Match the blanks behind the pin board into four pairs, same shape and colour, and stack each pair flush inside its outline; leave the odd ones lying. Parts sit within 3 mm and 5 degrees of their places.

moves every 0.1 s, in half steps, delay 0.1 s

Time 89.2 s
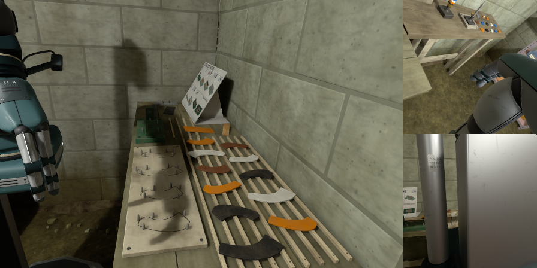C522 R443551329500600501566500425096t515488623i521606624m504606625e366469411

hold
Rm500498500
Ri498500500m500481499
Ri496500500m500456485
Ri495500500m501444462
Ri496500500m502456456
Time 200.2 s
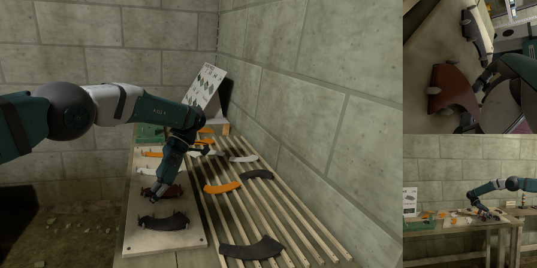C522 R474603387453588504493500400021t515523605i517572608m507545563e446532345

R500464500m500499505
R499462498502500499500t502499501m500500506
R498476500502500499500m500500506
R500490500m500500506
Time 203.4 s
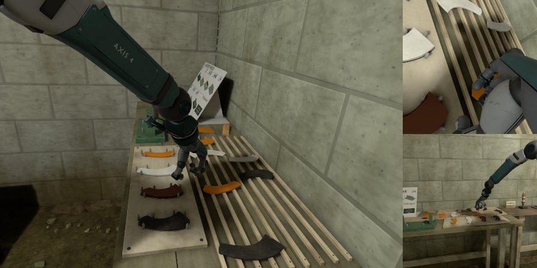C522 R498592392489598485564519574028t516517606i516578607m507543574e438485323

R541514510499448454500
R541514508497450452500
R539516507495454452500
R535514508495460453500
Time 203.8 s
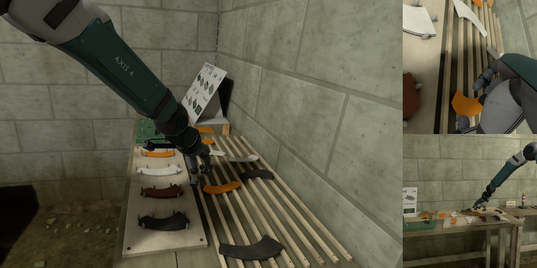C522 R508595394528595487536502593028t516517606i516578607m507543574e440487323

R529512507495468460500
R523508506495476470500
R516506504495484478500
R508504502499492487500
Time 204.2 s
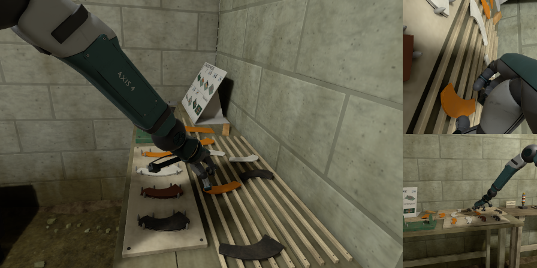C522 R515596396553584493515499599028t516517606i516578607m507543574e441489324

hold
hold
R500518500
R500536500498500501500
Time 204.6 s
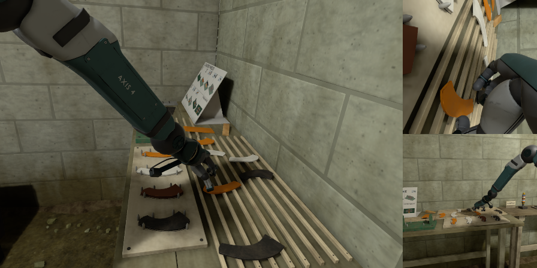C522 R516597396556582494513499599028t516517606i516578607m507543574e442490325

R500538500
R500526500
hold
R500504500
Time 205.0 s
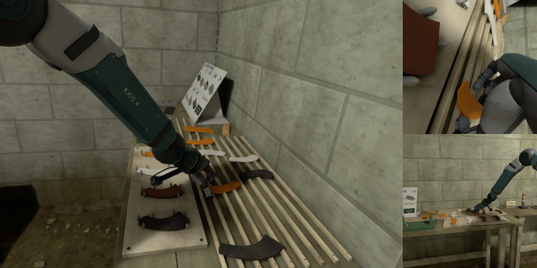C522 R516604396556583493513500599028t516517606i516578607m507543574e444494327

hold
hold
Rt501505500i501495501
hold
hold
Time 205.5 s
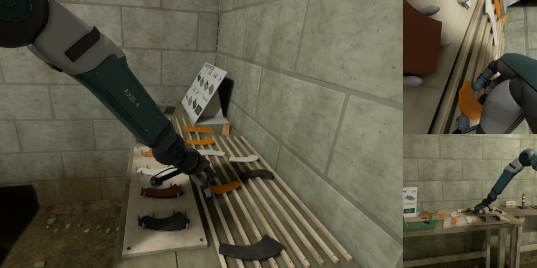C522 R516604396556583493513500599026t516519607i516576608m507543574e444494327

Ri500495500
Rt500501500i500495500
Rt500501500
Rt500501500
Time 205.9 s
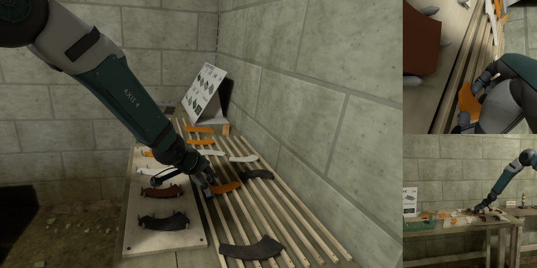C522 R516604396556583493513500599019t517522607i517570608m507543574e444494327

Rt500500499i500499499
Rt500501499i500497498m500500498
Ri500498499m500500497
Rt500502500i500497500m500500497
R500500500501504504500m500500497
R500500500502510511500m500500497
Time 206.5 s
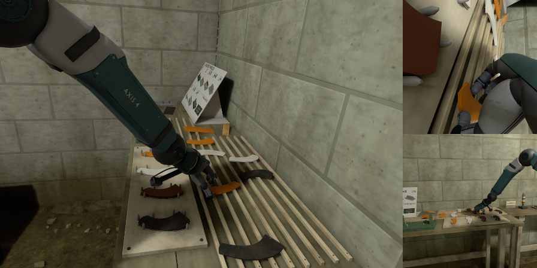C522 R516604396556583493513500599018t517523606i517568608m507543571e444494327

R500500500504514517500
R500500500505520522500
R500500500507524524500
R500502500507526524500
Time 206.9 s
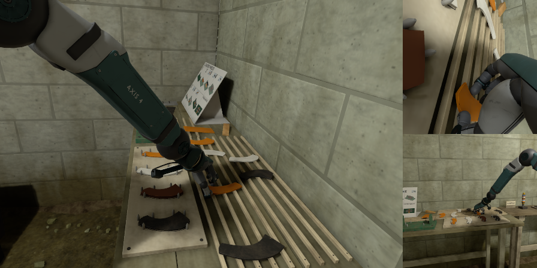C522 R515604396543590490524499597018t516523607i517568608m507543569e444494327

R500502500508526525500
R500502498508528525500
R500504498511530523500
R500504498511528521500i501497499m500501499
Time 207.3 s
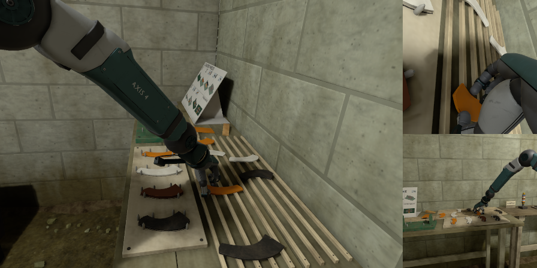C522 R514604396525596489543499590018t516523607i517568608m507543568e445495327

R500504498510526519500t501502499
R502504499508524516500m500501498
R500504500507520512500
R500504500506514508500
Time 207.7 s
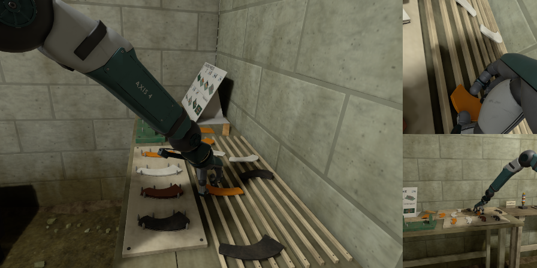C522 R514604396511599493559500581018t517523607i518568608m507544567e446495326

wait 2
R500504498500500500500
hold
Ri500498500
Rt500501500i500499500
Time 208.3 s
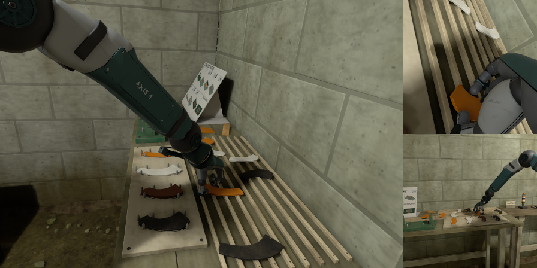C522 R514604396508600495562499578018t517523607i518568607m507544566e446495326

R500500500t500499500i500501500
R500490500t500496500i500503500
R500478500t499495500i499505500
R498464500t499497500m500499503
R498462500i499503500m500499505
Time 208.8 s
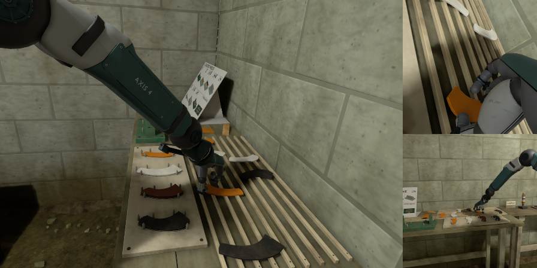C522 R514601396508600495562499578024t517520607i517572607m507544566e446494326

R500474500m500500506
Rm500500505
hold
hold
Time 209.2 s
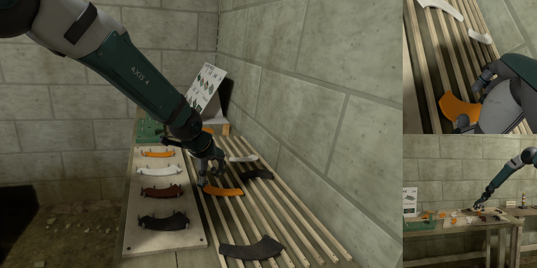C522 R514597396508600495562499578025t516519607i517574607m507544573e444491324

Ri499501502
Rt501496508i498508510
Rt502486515i498519516
Rt500475516i499525514
Rt498474509i501520507
Rt500482502
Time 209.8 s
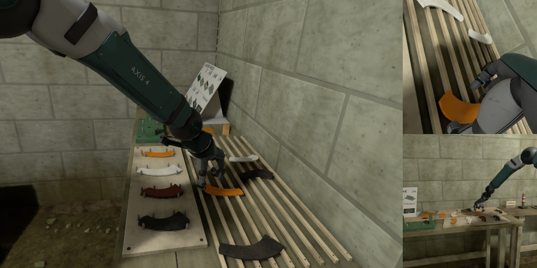C522 R514597396508600495562499578046t518507621i514593623m507544574e444491324

Rt499492499i501506499
Rt499496499
hold
hold
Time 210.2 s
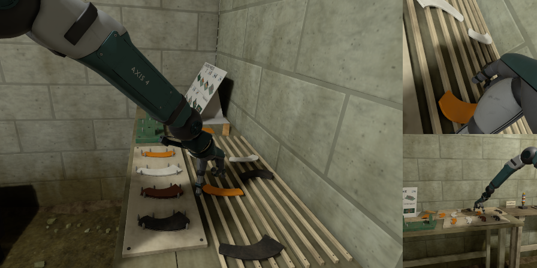C522 R514597396508600495562499578072t515488623i515606624m507544574e444491324

hold
R503492486499498498500t500517502i500488502
R505486470498494493500
R509486447495490486500t500515501i500486501
R511494427491484479500t500510500i500488500
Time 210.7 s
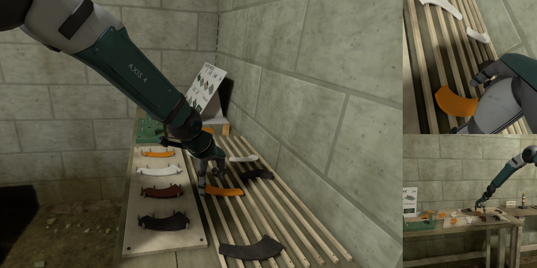C522 R515595392512599494560498580052t515502625i515595626m507544574e444490323

R515498405488482474500t500510500i500489500
R518498391485480470500t500513500i500488500
R519498385483480469500t500505500i500493500
R519498387481482469500t500508499i500491499m500500499
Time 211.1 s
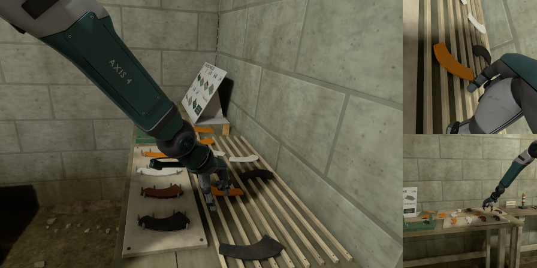C522 R519594372532594488548495587033t515514625i515581626m507544574e442483314

R518500397480486473500t500501500i500496500m500500501
R515500411483490475500t500502500i500497500
R512500431486492482500t500506499i500493499m499500500
R510500451489494487500t502520496i502480496m500500497
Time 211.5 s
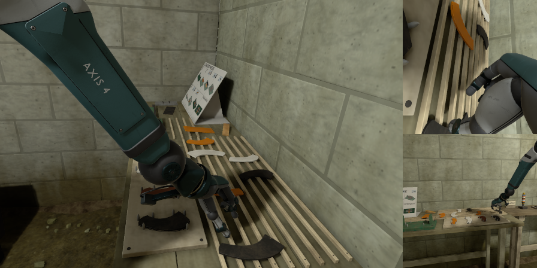C522 R522593353551584481539497592028t515517625i515576625m507543574e442478307

R507500473t500501500i500501500m499500500
Rt500495501m500500501
hold
hold
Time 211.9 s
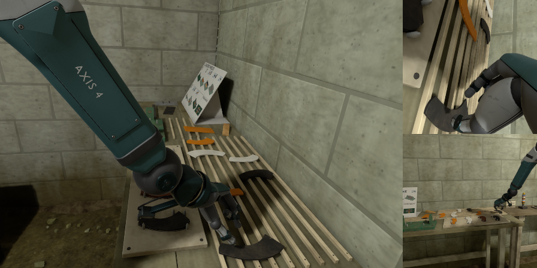C522 R524593348555581479537499593022t515521624i516573625m506543574e442477304

R500500498500500500500
hold
R500500500 B503500500
B514500500
B528500499
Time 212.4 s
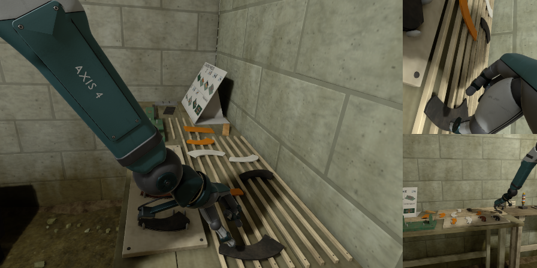C522 R524593348555581479537499593026t515518625i515575625m506543574e442477305

B543500499
B553500499
B560500499
B562500499
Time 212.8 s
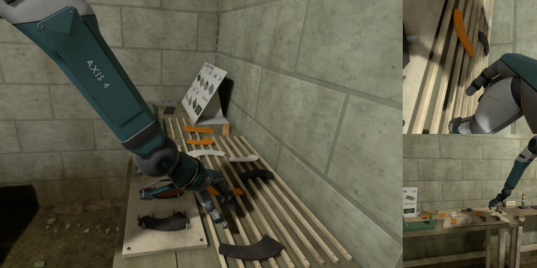C522 R520593363555581479537499593026t515518625i515575625m506543574e439478320

B561500499
B554500499
B545500499
B532500499
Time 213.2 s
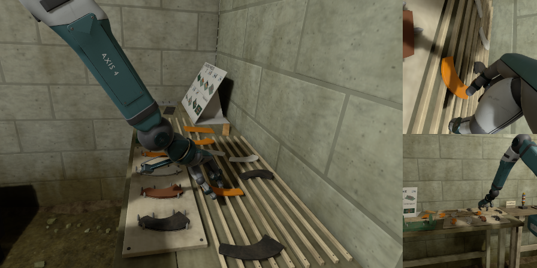C522 R515593387555581478537500593026t515518625i515575625m506543574e434478344

B517500499
hold
hold
hold
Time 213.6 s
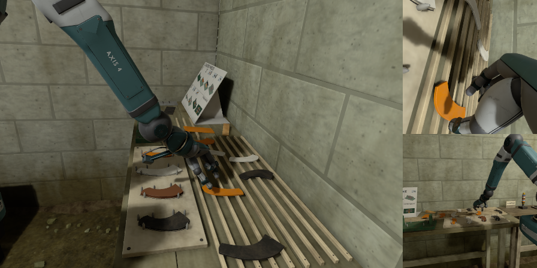C522 R514593395555581478538500593026t515518625i515575625m506543574e432478353

hold
hold
hold
R500512502
